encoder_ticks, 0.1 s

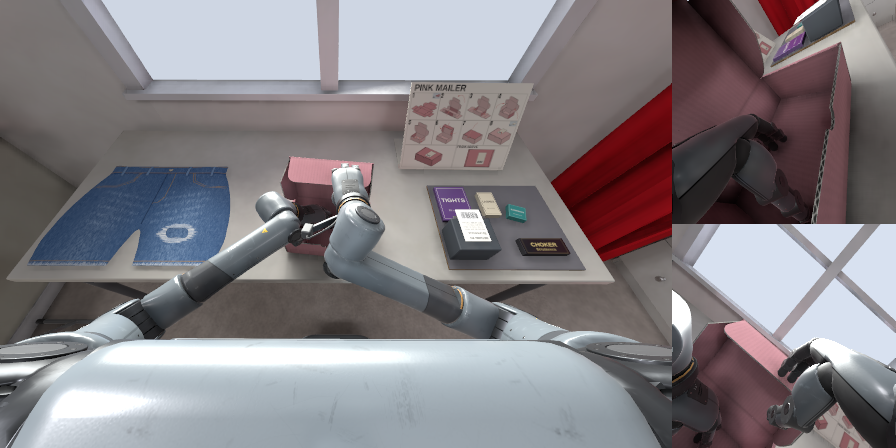R joints 15 25 -58 126 -33 -80 63, 486 -11 228, 48 1 -88, 88 5 48, 44, tips 17 17 123, 26 76 125, 6 78 125, -15 77 121. L joints 14 35 -45 108 34 -55 -1, 488 65 20, -1 2 -100, -62 79 2, 86, tips 16 5 124, 28 -99 125, 6 -95 125, -17 -99 121. Torso joints 668. Base. Camera 118 0 668, 52 0 -85, 0 -100 0
2216,2338,1386,3481,1672,1132,2767,44,17,17,123,26,76,125,6,78,125,-15,77,121,2202,2446,1539,3279,2439,1418,2032,86,16,5,124,28,-99,125,6,-95,125,-17,-99,121,668,0,0,2048

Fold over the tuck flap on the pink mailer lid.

2215,2338,1387,3481,1673,1133,2768,44,17,17,124,26,77,125,6,78,125,-15,77,121,2204,2445,1538,3277,2440,1415,2033,87,16,5,124,28,-99,125,6,-98,125,-17,-99,121,668,0,0,2048
